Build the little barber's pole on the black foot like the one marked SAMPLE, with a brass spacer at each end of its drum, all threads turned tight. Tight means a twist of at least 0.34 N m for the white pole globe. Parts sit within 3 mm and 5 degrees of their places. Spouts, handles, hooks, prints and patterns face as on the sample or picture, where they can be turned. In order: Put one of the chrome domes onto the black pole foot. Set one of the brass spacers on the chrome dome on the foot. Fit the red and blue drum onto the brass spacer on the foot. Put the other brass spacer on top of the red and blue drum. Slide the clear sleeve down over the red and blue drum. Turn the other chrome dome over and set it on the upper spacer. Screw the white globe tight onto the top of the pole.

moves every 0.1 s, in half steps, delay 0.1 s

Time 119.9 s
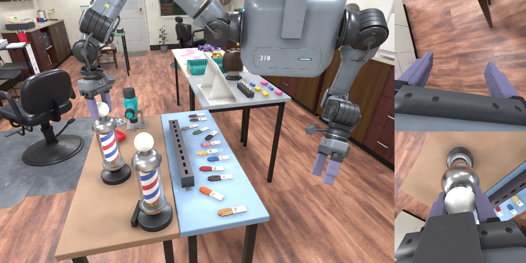C530 R413593442500600500552500585050e454475488 L595634400471588463515542589094e649608500

R506518504499612498500
R506518504499612498500
R506518504499610498500
R506518504500612500500
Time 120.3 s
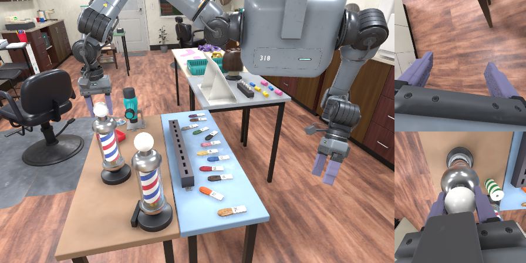C530 R413593442500600500598500518050e450481495 L595634400471588463515542589094e649608500

R506518504500612500500
R506518504500610500500
R504518505500610500500
R504518505500612500500
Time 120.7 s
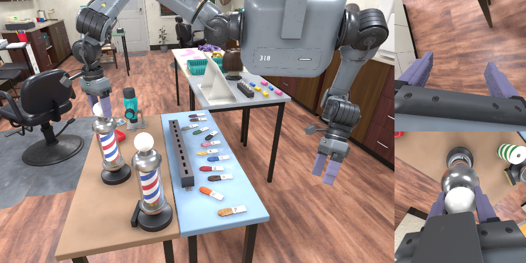C530 R413593442500600500579500439050e446487500 L595634400471588463515542589094e649608500

R504518505500612500500
R504518505500612500500
R504518505500612500500
R504518505500612500500
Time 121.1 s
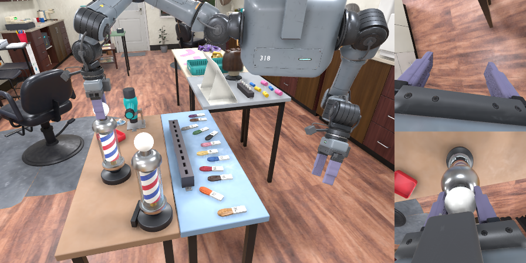C530 R413593441499600500507500400050e443495504 L596634400471588463515542589094e649608500

R504518505500612500500
R504518505500612500500e494518507
R504518505500612500500e497508503
R504518505500612500500e500498500
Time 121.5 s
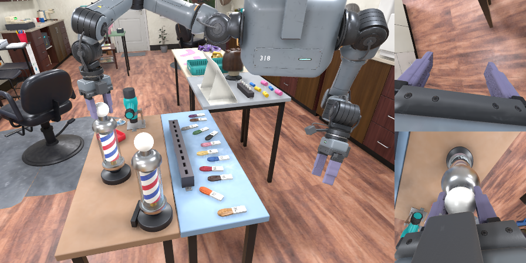C530 R413593441500600501431500428050e441500506 L596634400471588463515542589094e649608500

R504518505500612500500e499504503
R504518505498612501500e499504503
R504518505500612500500e498508505
R504518505500610500500e498504501
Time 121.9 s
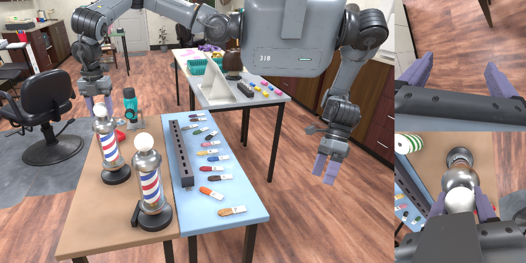C530 R413593441500600500401500514050e441500506 L595634400471588463515543589094e649608500

R504518505500612500500e497508503
R504518505500612500500e494520507
R504514505500610500500e497512503
R501504502500610500500e498504501
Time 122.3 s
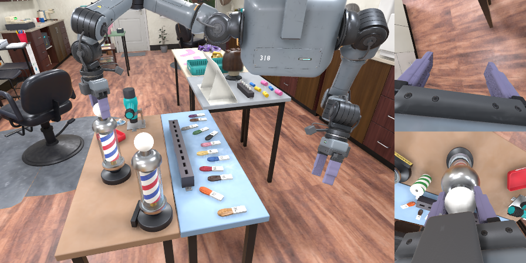C530 R413593441500600500436500577050e440501506 L595634400471588463515542589094e649608500

R500500500500586500500
R500500500500544500500
hold
hold
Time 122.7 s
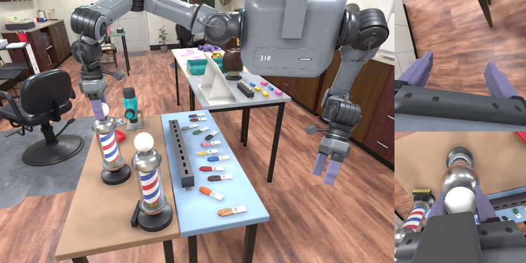C530 R413593441500600500491500600050e440502507 L596634401471588463515542589094e649608500

R500500500500500500521
hold
hold
hold
hold
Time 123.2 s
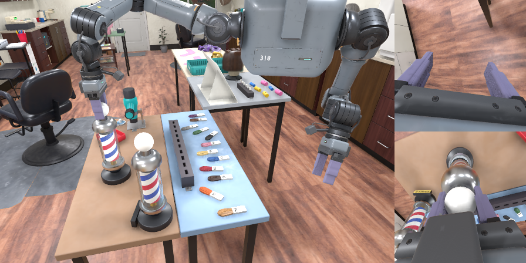C530 R413593441500600500492500600057e440502507 L596634401471588463515542589094e649608500

hold
R500500500500492500500
R500500500500450500500
R500500500500408500500e510470489
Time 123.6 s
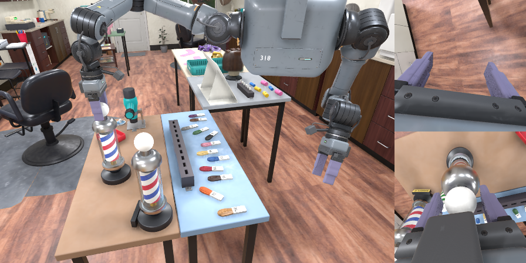C530 R413593441500600500484500599071e440502507 L596634401471588463515542589094e649608500

R500500500500390500500
R500500500500386500500
R500500500500384500500
R501500502500384500500
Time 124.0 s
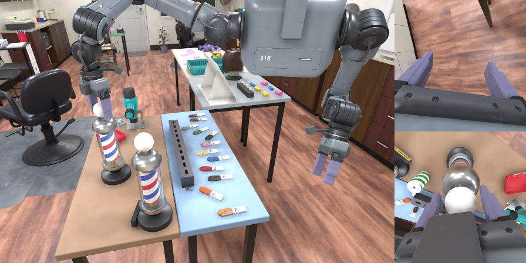C530 R413593441500600500416500555071e442496504 L596634401471588463515542589094e649608500

R500500500500386500500e515466480
R500500500500386500500
R500500500500386500500
R500500500500386500500
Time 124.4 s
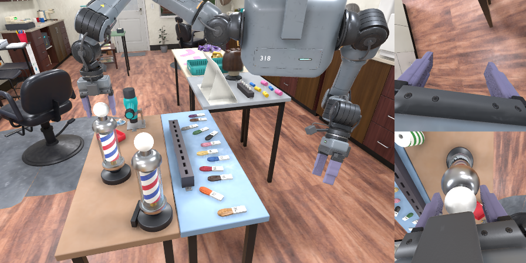C530 R413593441500600500404500471071e445489501 L596634401471588463515542589094e649608500

R500500500500384500500e520466476
R500500500500386500500
R500500500500386500500
R500500500498384501500
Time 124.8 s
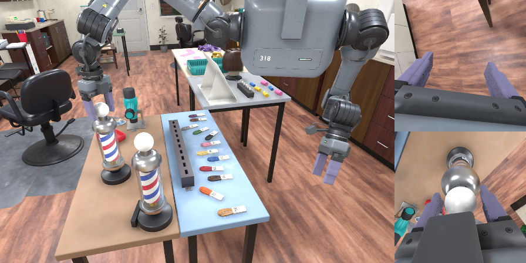C530 R413593441500600500460501408071e449482495 L596634401471588463515542589094e649608500

R500500500498386501500e520472471
R500500500500386500500e513482481
R500500500500386500500e504496494
R500500500500386500500e502498499
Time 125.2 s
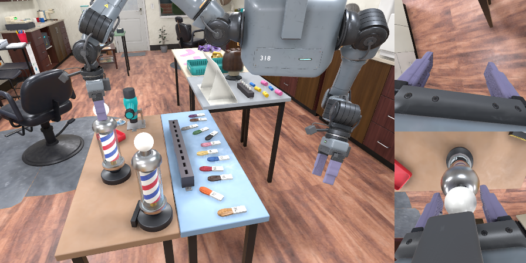C530 R413593441500600500554500416071e453477490 L596634400471588463515542589094e649608500

R500498500500384500500e499500503
R500500500500392500500e499500503
R500500500500434500500
R500500500500478500500
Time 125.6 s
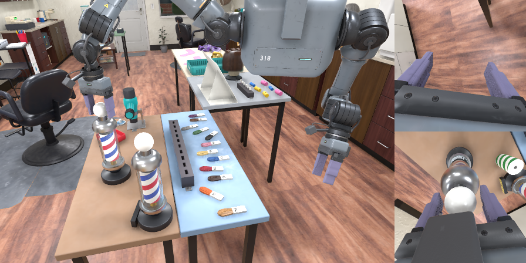C530 R413593442500600500596500470071e453477490 L596634401471588463515542589094e649608500

hold
hold
R500500500500500500474
hold
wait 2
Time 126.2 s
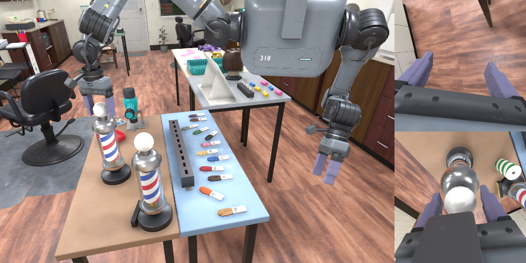C530 R413593441500600500597500474071e453476490 L596634401471588463515542589094e649608500

hold
hold
R500500500
hold
R501506502500526500500
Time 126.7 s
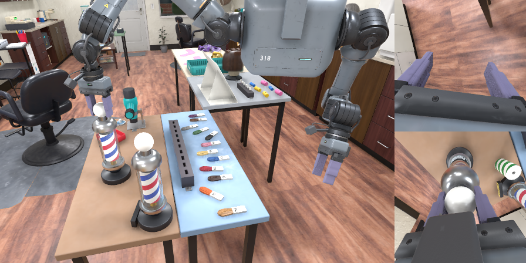C530 R413593441500600500597500474050e453476490 L596634401471588463515542589094e649608500

R503516503500574500500
R507524506500608500500
R510530507500618500500
R510532507500618500500
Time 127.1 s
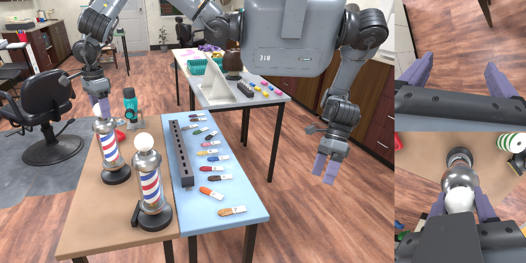C530 R413593441500600500567500425050e451480494 L595634400471588463515542589094e649608500

R510534509499618498500
R510534509499618498500
R510534507499620498500
R510532507499620498500e478546519
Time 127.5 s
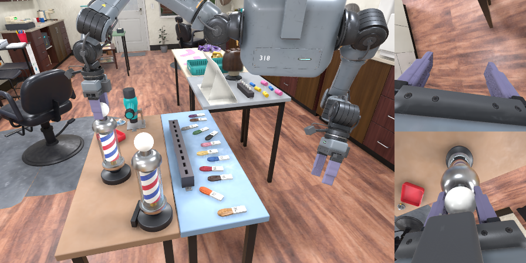C530 R413593442498600500473500404050e445489501 L595634400471588463515542589094e649608500

R510532507498618496500e480544518
R510532507498618496500e480546520
R510532507499618498500e482546519
R510532507500618500500e483546516
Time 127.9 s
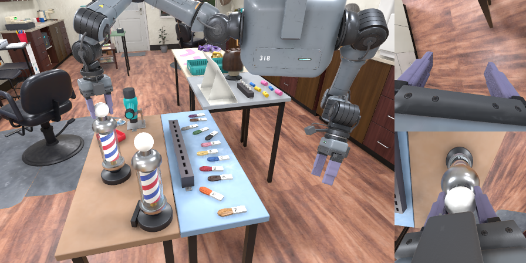C530 R413593441500600500413500450050e443494504 L595634400471588463515542589094e649608500

R510532507500620500500e484542514
R510532509500610500500
R510532509502594499500e490528507
R510532509501584497500e495512498
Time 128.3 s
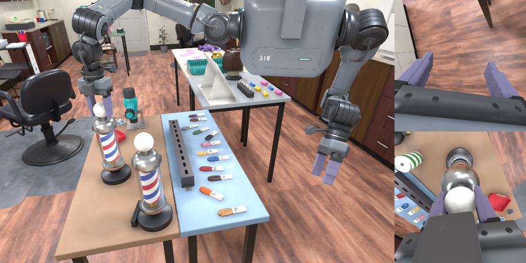C530 R413593441499600499405500531050e441500507 L595634400471588463515543589094e649608500

R510532509501582497500e496512500
R510532509501580497500e492524501
R510532509501580497500e495514498
R510532509501564497500e498504495
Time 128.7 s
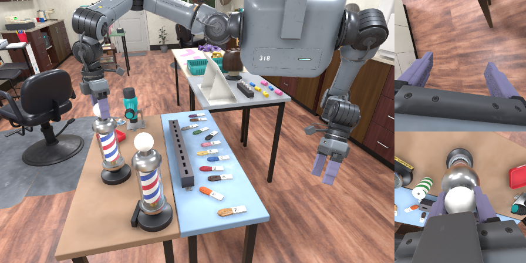C530 R413593441499600499445500583050e440501507 L595634400471588463515542589094e649608500

R510532509503534497500e498504495
Re495512498
hold
hold
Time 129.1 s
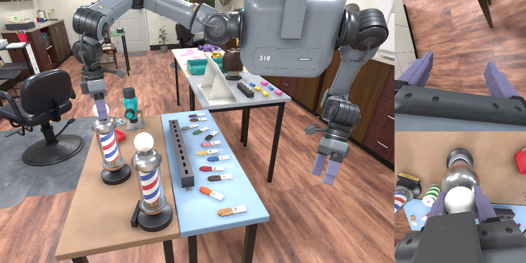C530 R413593441499600499455500589050e441500507 L595634400471588463515543589094e649608500

R507520506501504497500
R503510503501502497500
R503508503
hold
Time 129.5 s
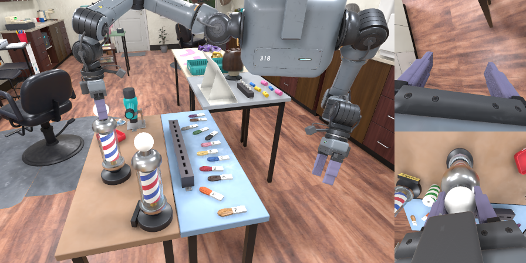C530 R413593441499600500455500589050e441500507 L596634400471588463515542589094e649608500

hold
hold
R503500501500500500500
hold
hold
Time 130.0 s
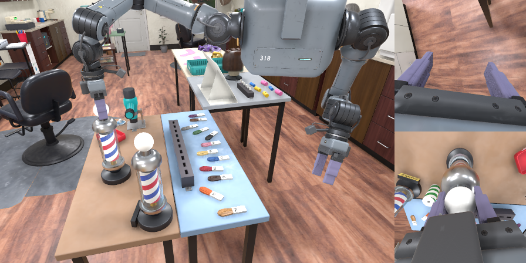C530 R413593441499600499455500589050e441500507 L596634401471588463515542589094e649608500

R500502500
R500500500
hold
hold
hold
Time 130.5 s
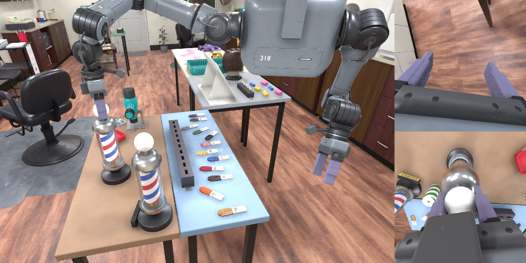C530 R413593441499600500455500589050e441500507 L596634401471588463515542589094e649608500

R500500500500500500521
hold
hold
hold
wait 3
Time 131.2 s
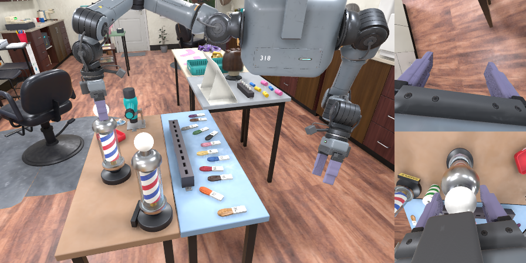C530 R413593441499600500455500589071e441500507 L596634401471588463515542589094e649608500

R503486501501500497500
R503464503e515464493
R502438504e525444498
R502414504e527448507
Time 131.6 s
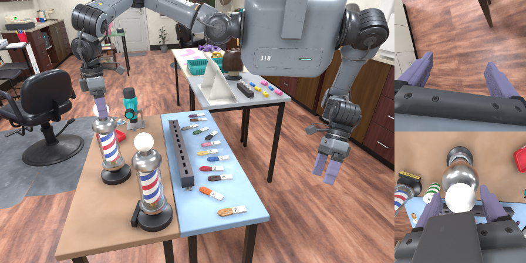C530 R414588442500600500455500589071e444493506 L596634401471588463515542589094e649608500

R508416518495492504500e528466538
R516438541489484509500
R527460560485478511500
R532476571482474513500
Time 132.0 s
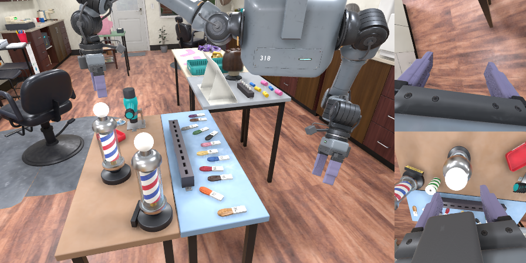C530 R416572448496600494448503585071e452488521 L596634401471588463515542589094e649608500

R536486576481470515500
R539490581479468516500
R540490579479468516500
R533492564482474513500e592534597
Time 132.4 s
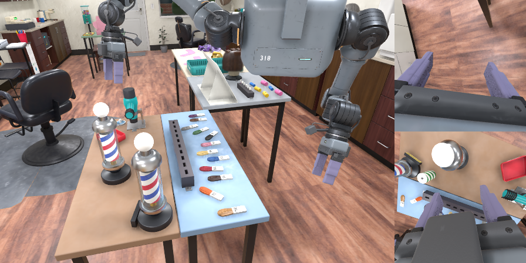C530 R423568463488597479431507572071e466488543 L596634401471588463515542589094e649608500

R522494545486482508500e561546569
R510496522494490505500e527534536
R503498507
hold
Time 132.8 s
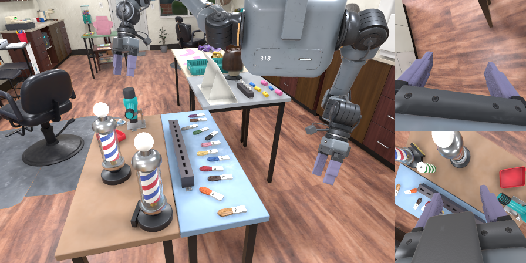C530 R428567473485593467421509561071e480496559 L596634401471588463515542589094e649608500

hold
hold
hold
hold
